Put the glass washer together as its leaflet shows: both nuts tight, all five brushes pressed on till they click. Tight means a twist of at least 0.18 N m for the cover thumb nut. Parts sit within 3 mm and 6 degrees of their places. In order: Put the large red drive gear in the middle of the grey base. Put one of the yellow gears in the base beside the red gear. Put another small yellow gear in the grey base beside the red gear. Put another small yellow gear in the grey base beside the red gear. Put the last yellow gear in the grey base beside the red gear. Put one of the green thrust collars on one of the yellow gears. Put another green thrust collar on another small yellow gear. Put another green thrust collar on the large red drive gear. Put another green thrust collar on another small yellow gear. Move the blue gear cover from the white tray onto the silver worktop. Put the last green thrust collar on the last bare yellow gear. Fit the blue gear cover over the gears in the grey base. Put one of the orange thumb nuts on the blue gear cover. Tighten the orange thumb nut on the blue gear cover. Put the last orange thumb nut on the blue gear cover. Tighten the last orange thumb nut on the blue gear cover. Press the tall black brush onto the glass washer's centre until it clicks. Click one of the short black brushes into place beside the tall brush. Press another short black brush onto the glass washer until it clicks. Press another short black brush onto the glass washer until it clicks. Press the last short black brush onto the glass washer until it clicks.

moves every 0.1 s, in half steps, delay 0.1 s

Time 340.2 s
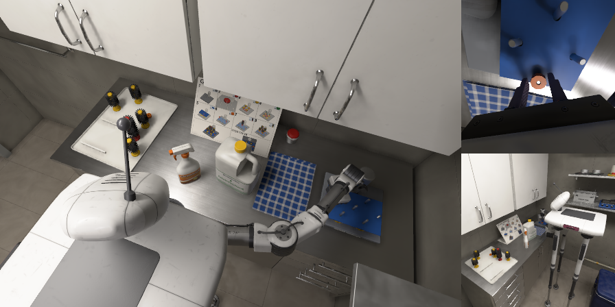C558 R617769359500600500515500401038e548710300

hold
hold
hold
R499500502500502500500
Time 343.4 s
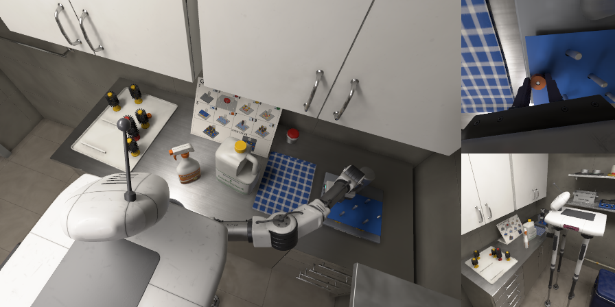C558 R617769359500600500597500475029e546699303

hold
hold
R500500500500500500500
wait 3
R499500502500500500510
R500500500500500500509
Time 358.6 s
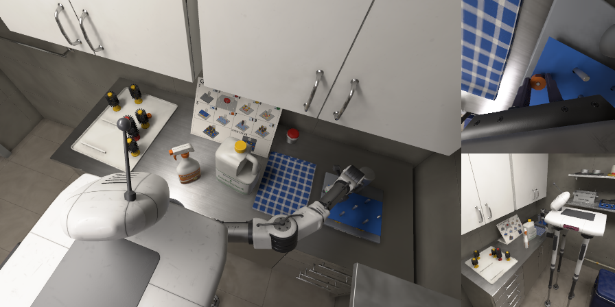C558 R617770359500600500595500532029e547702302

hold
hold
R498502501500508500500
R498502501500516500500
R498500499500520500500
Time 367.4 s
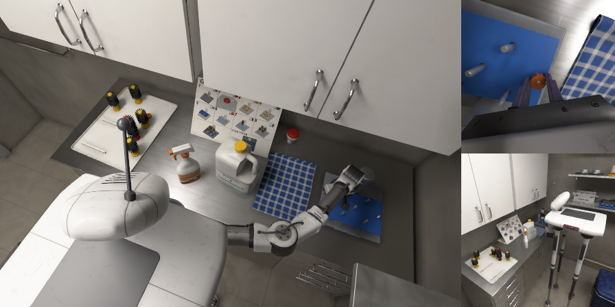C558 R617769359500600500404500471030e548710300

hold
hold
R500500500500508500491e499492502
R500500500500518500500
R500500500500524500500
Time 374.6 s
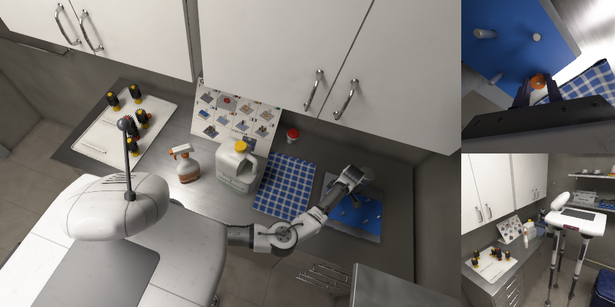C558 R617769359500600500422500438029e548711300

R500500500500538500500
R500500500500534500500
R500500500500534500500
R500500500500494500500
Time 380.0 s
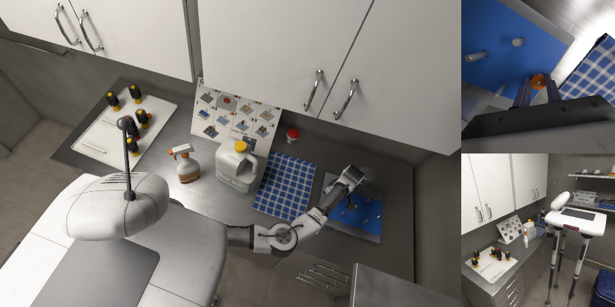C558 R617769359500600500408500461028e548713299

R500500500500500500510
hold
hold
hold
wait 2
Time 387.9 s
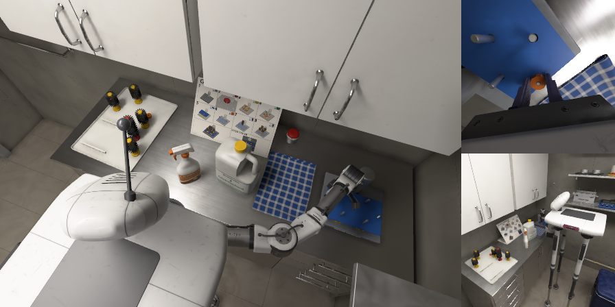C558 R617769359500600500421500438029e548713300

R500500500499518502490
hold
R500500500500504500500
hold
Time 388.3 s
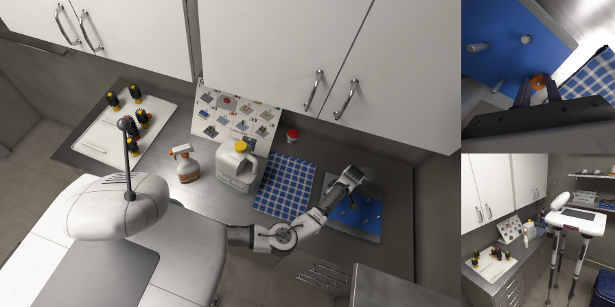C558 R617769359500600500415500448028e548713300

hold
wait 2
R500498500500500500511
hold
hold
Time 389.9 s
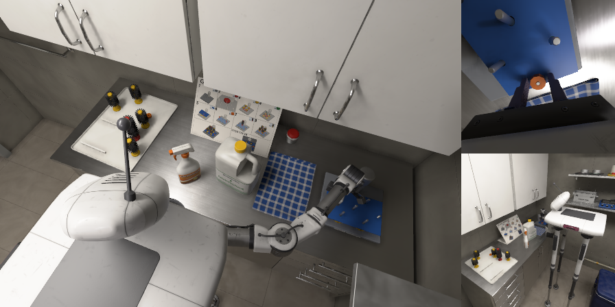C558 R617769359500600500457500410038e548714300

hold
R500502500500500500482
hold
hold
hold
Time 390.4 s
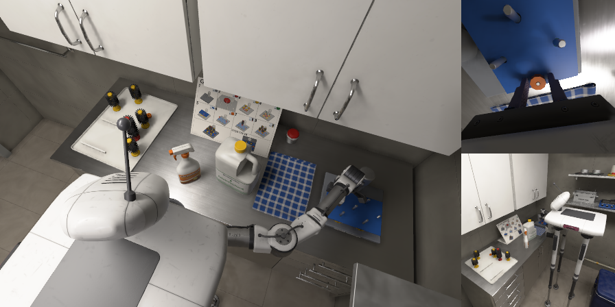C558 R617769359500600500462500408038e548714300

hold
hold
R498500499498524499500
R498500499498564499492e500494500
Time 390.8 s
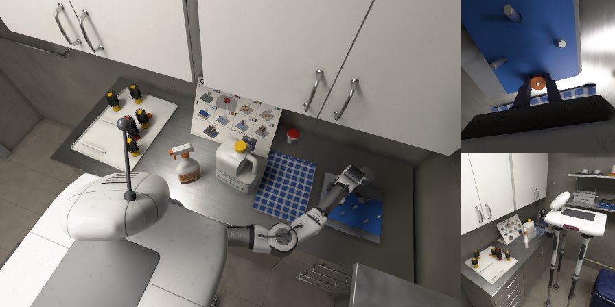C558 R617769359500600500462500408028e548714300

R500500500500596500500
R500500500500482500500
hold
hold
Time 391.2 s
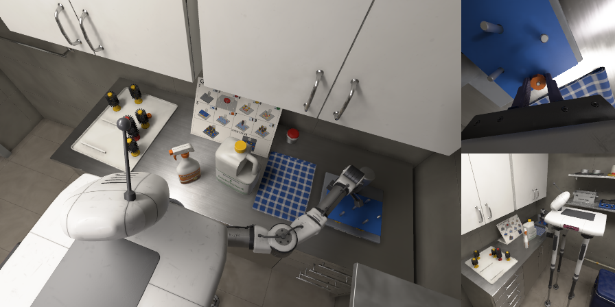C558 R617769359500600500446500416030e548714299

hold
hold
R500500500500508500500
R500500500500516500500
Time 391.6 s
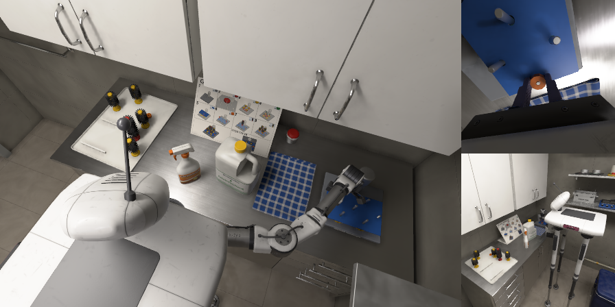C558 R617769359500600500452500412028e548714299

R500500500500522500500
R500500500500496500500
hold
hold
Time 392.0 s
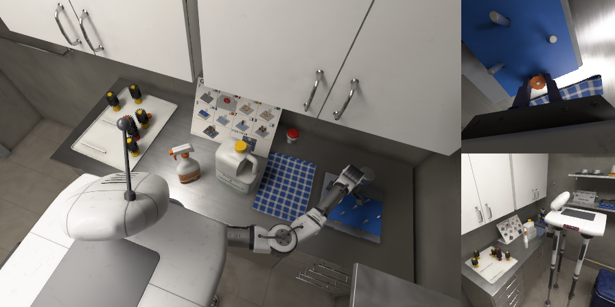C558 R617769359500600500450500414029e548715299

hold
hold
R500500500500498500510
hold
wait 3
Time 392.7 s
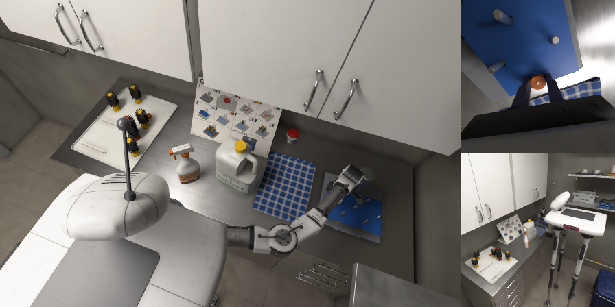C558 R617769359501600500451500413038e548715299

hold
R500500500500488500500
R500500500500456500500
R501500498499426502500e498496501
R501500498499412502500
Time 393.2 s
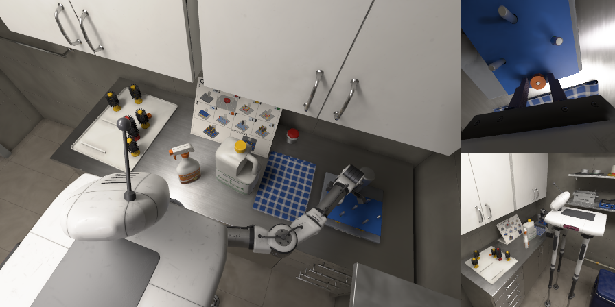C558 R617769359501600500462500407038e548715299

R500498500502422501500
R499500502502454501500
hold
hold
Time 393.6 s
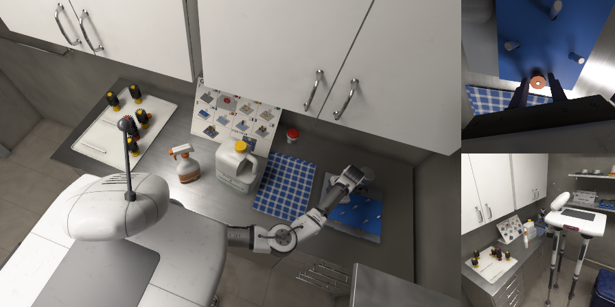C558 R617769359500600500511500401038e548715300

R500500500500502500482
hold
hold
hold
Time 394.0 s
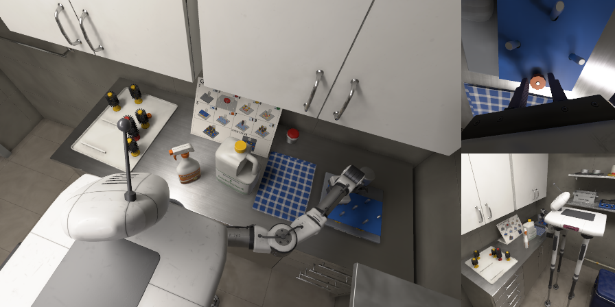C558 R617769359500600500511500401038e548715300

hold
hold
R500500500500514500500
R500500500498552499500
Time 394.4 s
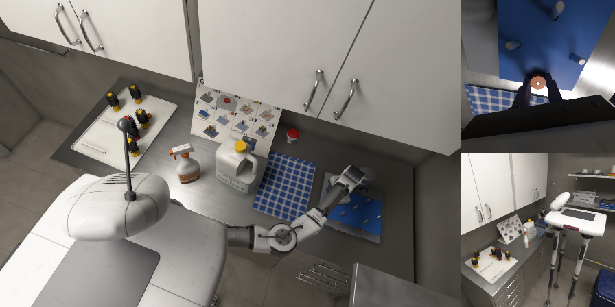C558 R617769359500600500511500401029e548715300

R500500500498586499500e500496500
R500500500498602499500
R500500500500592500500e499494498
R498502499500568500490
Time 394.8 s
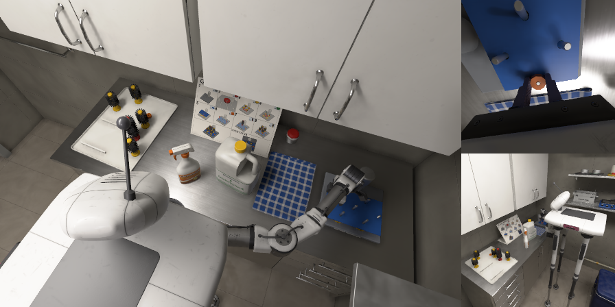C558 R617769359500600500463500407028e549715300

R500500500500490500490
hold
hold
hold
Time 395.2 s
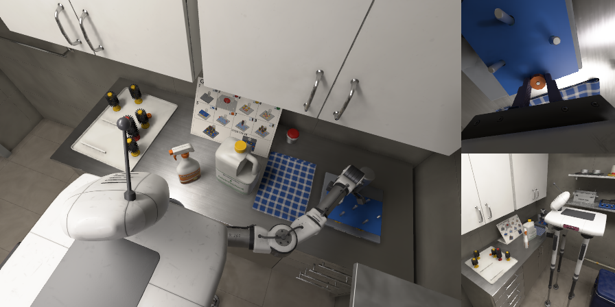C558 R617769359500600500452500412029e548715300

hold
R500500500500510500500
R500500500500518500500
R500500500500524500500
R500500500500492500500
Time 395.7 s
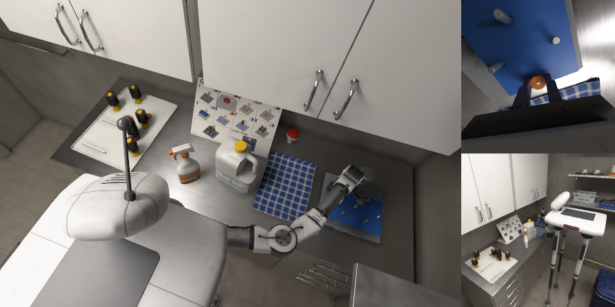C558 R617769359500600500450500413029e548715300

hold
hold
R500500500500500500500
hold
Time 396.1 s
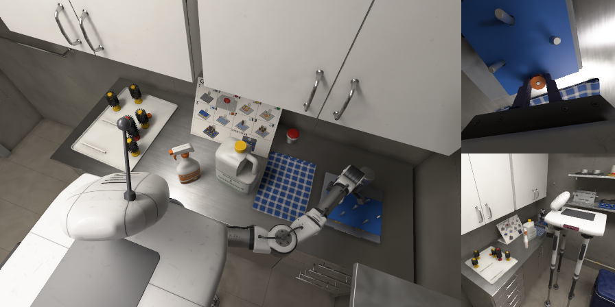C558 R617769359500600500453500412028e548716300

R500500500500500500510
hold
hold
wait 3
R500500500500482500500
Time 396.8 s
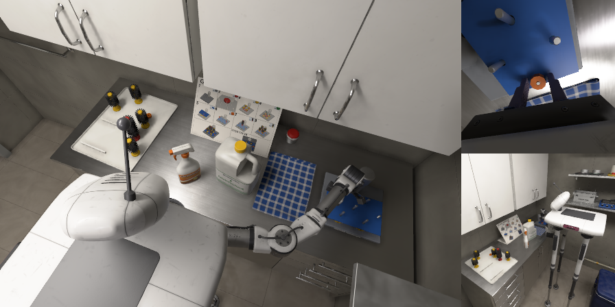C558 R617769359500600500453500412038e548716300

R500500500500448500500
R500500500500422500500e501498502
R500500500500412500500
R500500500500428500500
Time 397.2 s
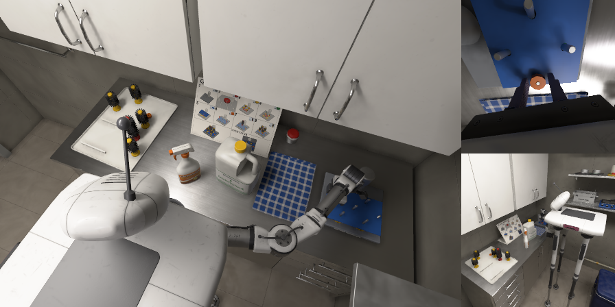C558 R617769359500600500489500401038e549716300

R500502500500462500500
R500500500
hold
R500500500500500500482
R500500500
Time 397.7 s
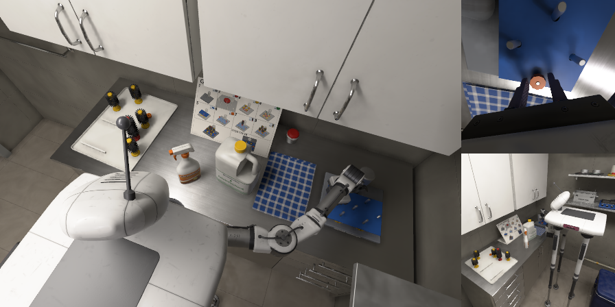C558 R617769359500600500514500401038e549716300

hold
hold
hold
hold
R500500500500524500500
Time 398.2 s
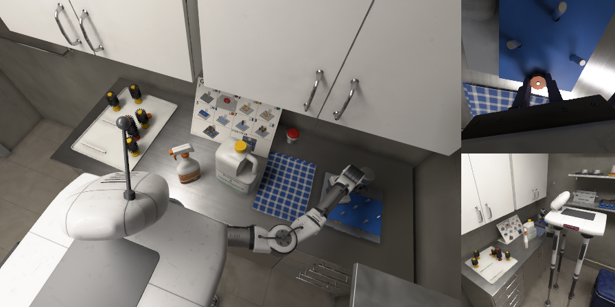C558 R617769359500600500514500401029e549716300

R500500500500564500500e500496500
R500500500500598500500
R500500500500610500500e499494498
R501500498498594499500
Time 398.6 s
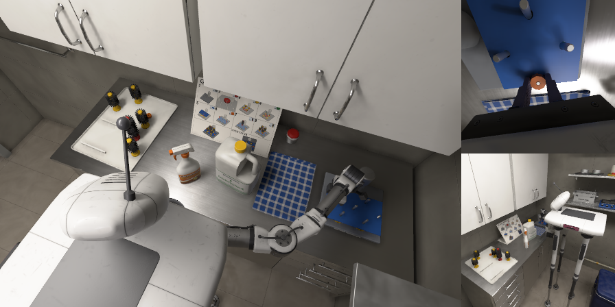C558 R617769359500600500468500405028e549716300

R501500498498568499500
R500500500500482500500
hold
hold
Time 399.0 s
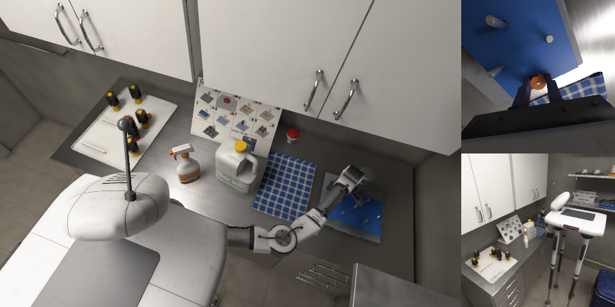C558 R617769359500600500450500413029e548716300

hold
hold
R500500500500508500500
R500500500500516500500
R500500500500522500500e500494500
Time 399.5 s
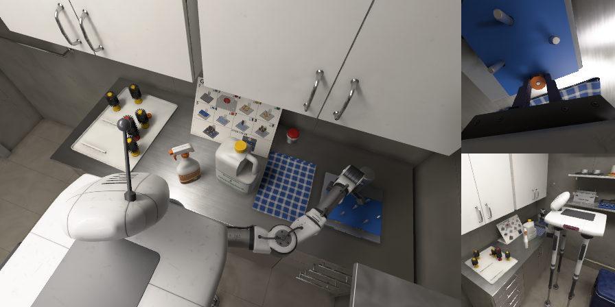C558 R617769359500600500450500413029e548716299

R500500500500496500500
hold
hold
hold
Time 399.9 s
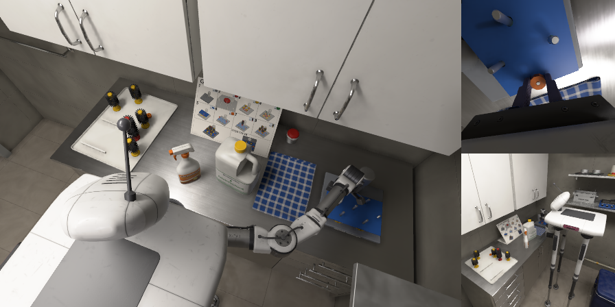C558 R617769359500600500450500413029e548716299

hold
R500500500500498500510
hold
hold
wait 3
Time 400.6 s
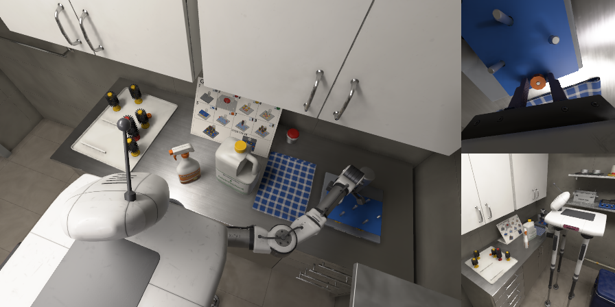C558 R617769359500600500451500413038e548716299

R500500500500488500500
R500500500500456500500
R500500500500426500500
R500500500500412500500
R500500500500424500500
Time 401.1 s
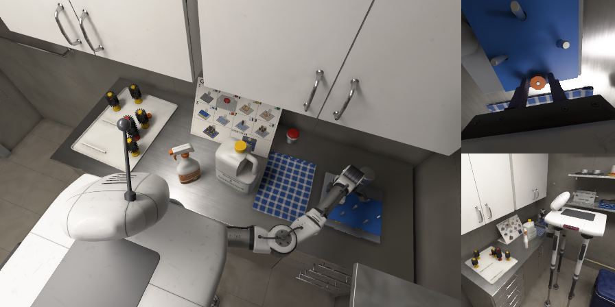C558 R617769359500600500476500403038e548716300

R500500500500456500500
R500500500500484500500
hold
R500500500500500500482
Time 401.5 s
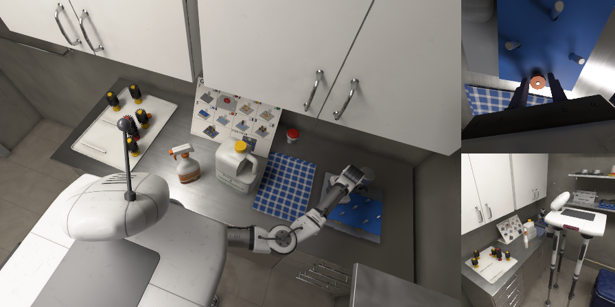C558 R617769359500600500511500401038e549717300

hold
hold
hold
hold
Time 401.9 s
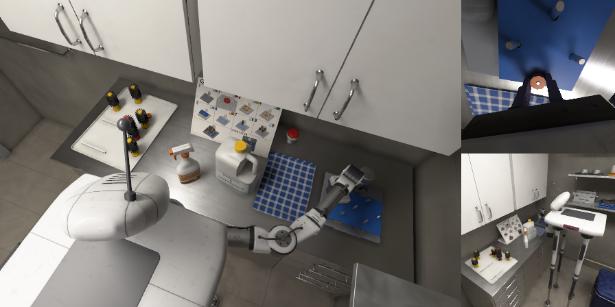C558 R617769359500600500512500401029e549717300

hold
R500500500500514500500
R500500500500546500500e500494500
R500500500500576500500
R501500498500590500500
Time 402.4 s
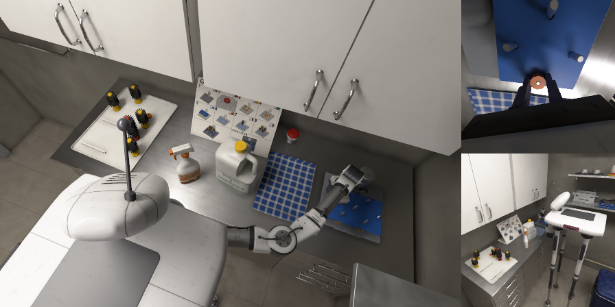C558 R617769359500600500499500400029e549717300

R500500500500582500500e500496500
R500500500499560502500
R500500500500498500500
hold
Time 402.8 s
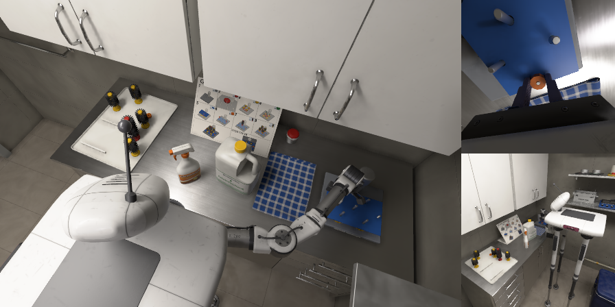C558 R617769359500600500449500414029e548716300

hold
hold
hold
R500500500500508500500
R500500500500516500500
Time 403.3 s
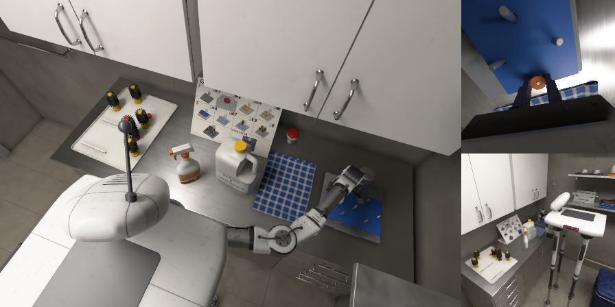C558 R617769359500600500457500410028e548716299

R500500500500522500500
R500500500500494500500
hold
hold
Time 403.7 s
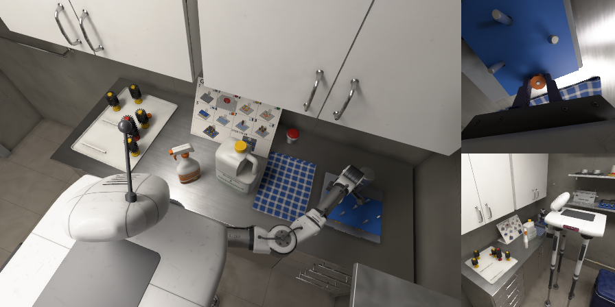C558 R617769359500600500452501412029e548717299

hold
hold
R500500500500500500510
hold
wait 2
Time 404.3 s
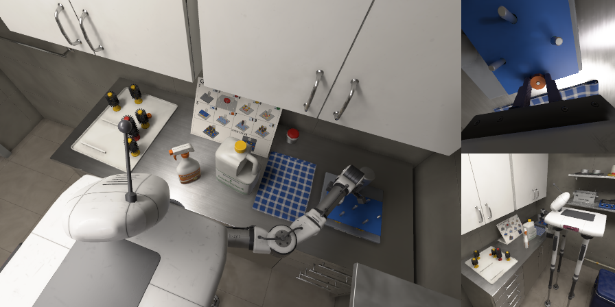C558 R617769359500600500456500410028e548717299

hold
hold
R500500500500480500500
R501500498500448500500
R501500498500422500500e500496500
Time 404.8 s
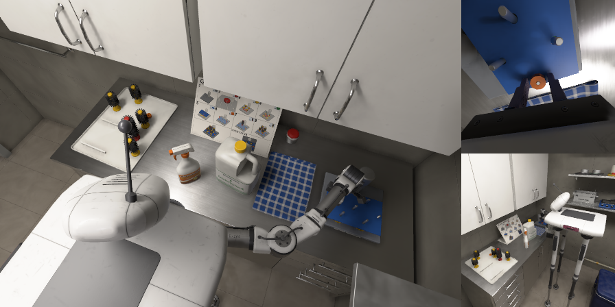C558 R617769359500600500460500408038e548717299

R500500500500412500500
R500500500500428500500
R500500500500462500500
hold
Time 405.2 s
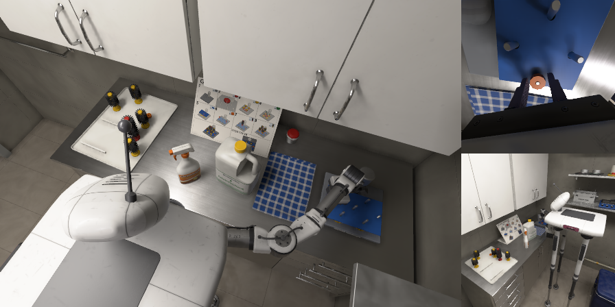C558 R617769359500600500513500401038e548717300

hold
R500500500500500500482
hold
hold
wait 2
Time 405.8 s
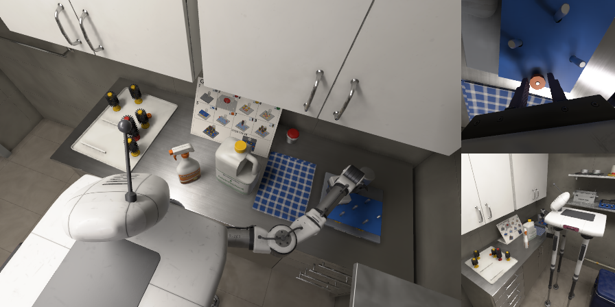C558 R617769359500600500518500402030e548717300

hold
R500500500500522500500
R500500500500558500500e500494500
R500500500498588499500
